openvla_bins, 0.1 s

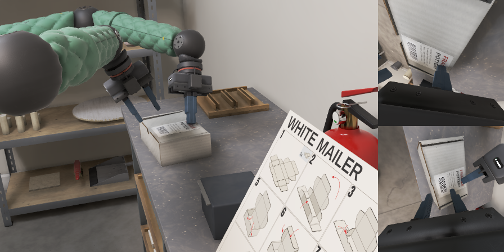R -107 -38 1260, 45 76 47, 82 -56 11, 44. L 6 -17 1309, 2 98 -18, 93 5 37, 0. Base. Camera 1331, -7 -93 -36

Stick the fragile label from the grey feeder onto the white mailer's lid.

128 128 128 128 128 128 102 128 128 128 128 128 128 0 128 128 128
